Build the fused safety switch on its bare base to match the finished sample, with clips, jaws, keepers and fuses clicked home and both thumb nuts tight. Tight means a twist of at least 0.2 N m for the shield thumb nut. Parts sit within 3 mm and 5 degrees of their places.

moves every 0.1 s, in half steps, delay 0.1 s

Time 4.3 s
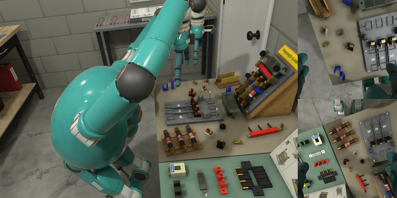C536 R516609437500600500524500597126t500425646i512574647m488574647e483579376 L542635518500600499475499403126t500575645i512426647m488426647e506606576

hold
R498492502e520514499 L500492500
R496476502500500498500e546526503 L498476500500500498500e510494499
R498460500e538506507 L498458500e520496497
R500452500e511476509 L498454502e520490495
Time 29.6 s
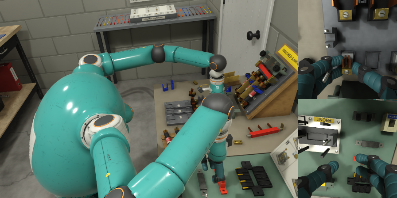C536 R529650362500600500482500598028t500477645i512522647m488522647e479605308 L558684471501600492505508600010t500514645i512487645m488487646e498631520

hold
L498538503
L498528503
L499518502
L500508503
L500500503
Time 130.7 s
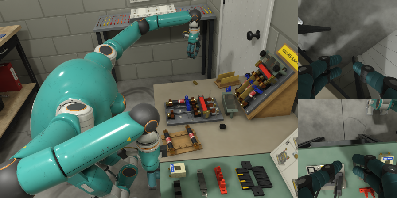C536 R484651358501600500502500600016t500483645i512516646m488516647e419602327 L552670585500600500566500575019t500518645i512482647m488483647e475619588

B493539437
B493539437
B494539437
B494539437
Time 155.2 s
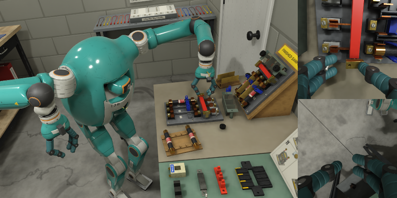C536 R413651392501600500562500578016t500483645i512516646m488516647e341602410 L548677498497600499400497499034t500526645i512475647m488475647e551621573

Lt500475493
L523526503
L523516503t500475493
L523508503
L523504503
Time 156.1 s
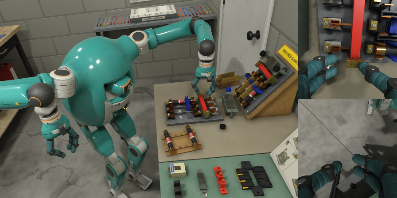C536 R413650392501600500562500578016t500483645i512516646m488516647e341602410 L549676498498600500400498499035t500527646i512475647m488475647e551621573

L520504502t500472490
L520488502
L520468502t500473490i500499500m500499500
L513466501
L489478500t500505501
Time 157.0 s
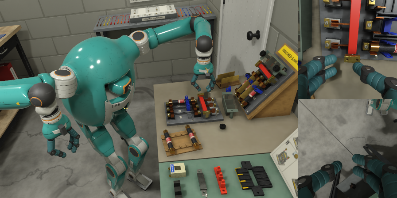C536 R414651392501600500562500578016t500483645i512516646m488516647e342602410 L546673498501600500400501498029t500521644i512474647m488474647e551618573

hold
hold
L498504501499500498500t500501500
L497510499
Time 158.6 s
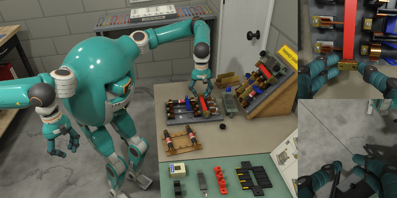C536 R414651392501600500562500578016t500483645i512516646m488516647e341602410 L545679498500600500400500498029t500524646i512478647m488479647e551621573

L500498500
L500496500
L500494500m500501500
hold
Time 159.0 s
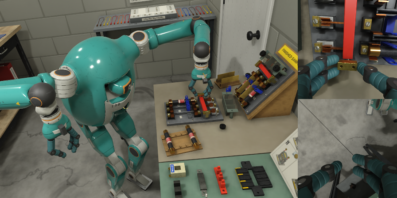C536 R414651392501600500562500578016t500483645i512516646m488516647e341602410 L545678498500600500400500498028t500523645i512478647m488479646e551621573

hold
hold
L500488500t500495499i500505499m500503500
L500478500t500494499
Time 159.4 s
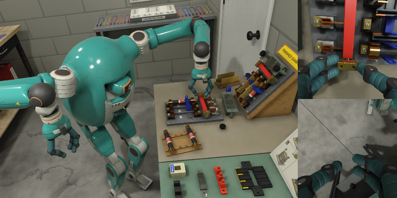C536 R414651392501600500562500578016t500483645i512516646m488516647e341602410 L545678498501600500400501498028t500523645i512478647m488479646e551620573

L500484500m500503499
L500496500i500506499m500503499
hold
Lt500496499m500502500
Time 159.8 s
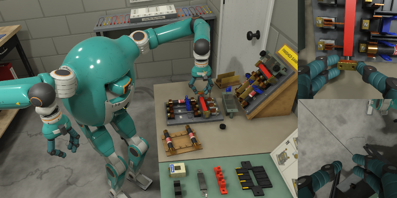C536 R414651392501600500562500578016t500483645i512516646m488516647e341602410 L545675498500600500400500498026t500522645i512478647m488480646e551619573

Lt500497499i500505499m500501500
L497502499501498497500
L497506499500496496500
L497512499
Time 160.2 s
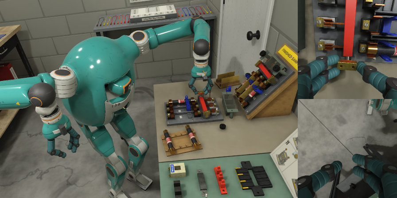C536 R414651392500600500562500578016t500483645i512516646m488516647e341602410 L545675498502600500400502496027t500523645i512478647m488480646e551619572

L500518500499498498500
L500516500
L500510500
L500504500
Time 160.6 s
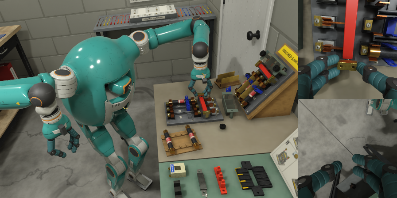C536 R414651392500600500562500578016t500483645i512516646m488516647e341602410 L545679498503600500400503495027t500523645i512478647m488480646e551621572

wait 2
Li500503499
Lt500499500i500501500m500501500
Lt500501500i500499500m500499500
Lt500502500i500498500m500498500
Lt500504500i500497500m500496500
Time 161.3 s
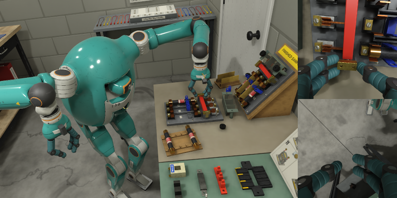C536 R414651392501600500562500578016t500483645i512516646m488516647e341602410 L545679498503600500400503495028t500524646i512478647m488480647e551621572

Lt500504500i500496500m500496500
Lt500502500m500496500
hold
Li500500499
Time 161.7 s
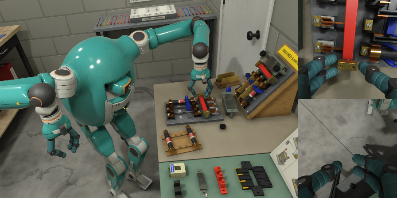C536 R414651392500600500562500578016t500483645i512516646m488516647e341602410 L545679498503600500400503495036t500527646i512474648m488476647e551621572

L500492500
L500484500
L500484500
L502488499t500499500i500501500m500501500
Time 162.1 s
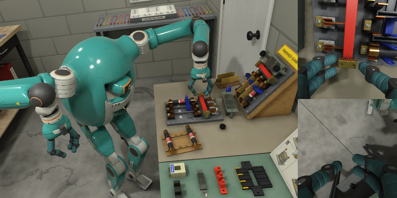C536 R414651392500600500562500578016t500483645i512516646m488516647e341602410 L545677498503600500400503495036t500527646i512474647m488474647e551620572

L513494501501502502500t500495498i500504499m500504499
L524500500t500499500i500501500m500501500
L529502501499504503500
L529502501499504503500t500501501
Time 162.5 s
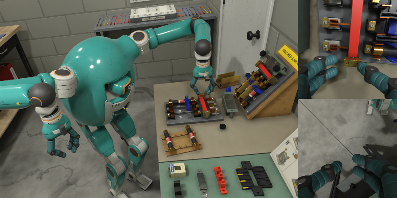C536 R414651392500600500562500578016t500483645i512516646m488516647e341602410 L548676498502600500400502496032t500525645i512476646m488476646e551620573

L518506501
L507512501
hold
Lt500498500
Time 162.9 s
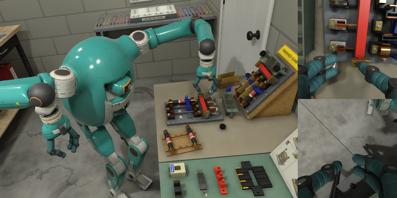C536 R413651392501600500562500578016t500483645i512516646m488516647e341602410 L551676498500600499400500498035t500527646i512475647m488476647e551620573

hold
Lt500497500
hold
L503516501t500496500
L503520501
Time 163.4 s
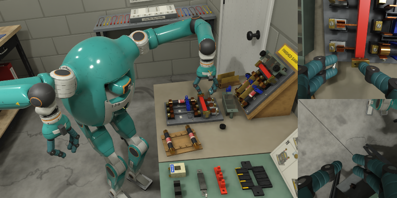C536 R414651392501600500562500578016t500483645i512516646m488516647e341602410 L551676498500600499400500498035t500527646i512475647m488476647e551620573

L503526501
L504530500t500496500
L505536502
L505540502
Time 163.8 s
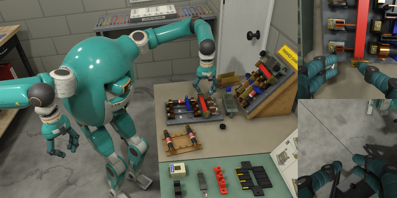C536 R413651392501600500562500578016t500483645i512516646m488516647e341602410 L550676498499600499400499498033t500526645i512475647m488476647e551620573

L507540501
L507542501
Lt500498502
L509540500t500499503
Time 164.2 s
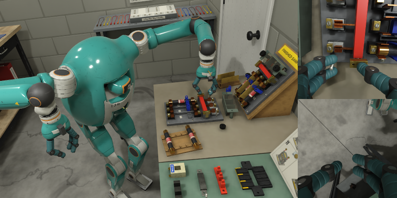C536 R413651392501600500562500578016t500483645i512516646m488516647e342602410 L550677498498600498400498499032t500524643i512475647m488476647e551621573

L509530500
L509522500t500500504
L507514501
L504510500
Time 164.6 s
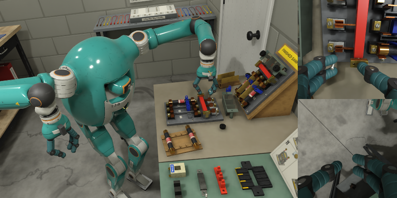C536 R413651392501600500562500578016t500483645i512516646m488516647e342602410 L550676498498600499400498499033t500526646i512475647m488476647e551621573

L504510500
hold
Lt500498500
Lt500497499
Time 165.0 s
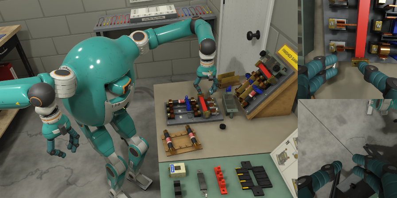C536 R413650392501600500562500578016t500483645i512516646m488516647e341602410 L551676498499600499400499498034t500527647i512475647m488476647e551620573

L503508501
L503490501t500497499e498486496
L500470500t500498499i500499500m500498500
L488464498t500501499
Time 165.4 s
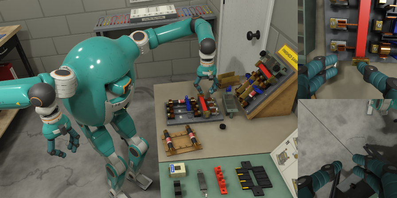C536 R414650392500600500562500578016t500483645i512516646m488516647e341602410 L551674498500600499400500498032t500524646i512475647m488476647e551619573

L478478499t500503499i500499500
L471508499503500501500i500499500
L474530500
L483526501
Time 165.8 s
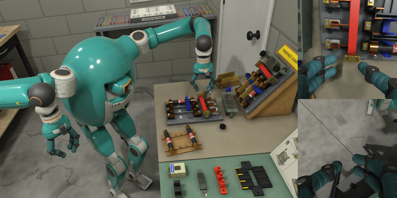C536 R414650392501600500562500578016t500483645i512516646m488516647e341602410 L546672498501600500400501498036t500527645i512474647m488474647e550618572

hold
hold
hold
L502506499498500501500
L500510500
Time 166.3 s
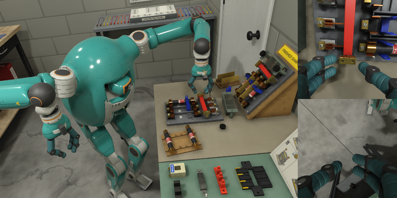C536 R414650392501600500562500578016t500483645i512516646m488516647e341602410 L545674498501600500400501498036t500527645i512474647m488474647e551619572

L500518500
L500524500
L500522500
L500514500
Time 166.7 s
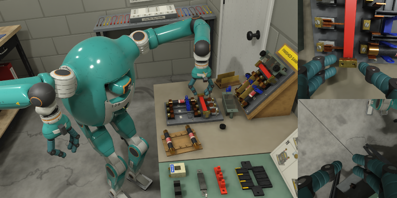C536 R414650392501600500562500578016t500483645i512516646m488516647e341602410 L545677498500600500400500498036t500527645i512474647m488474647e551620573

hold
hold
Lt500496500i500504500m500504500
Li500505500m500505500
Lt500496500i500505500m500505500
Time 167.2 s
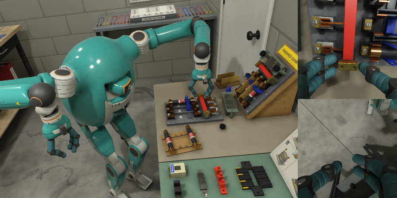C536 R414650392501600500562500578016t500483645i512516646m488516647e341602410 L545679498500600500400500498036t500527645i512474647m488474647e551621573

Lt500499500i500501500m500501500
Lt500498500
hold
L500500500t500497499i500502499m500502499
hold
L500498500
L500496500i500501500m500501500
L500494500
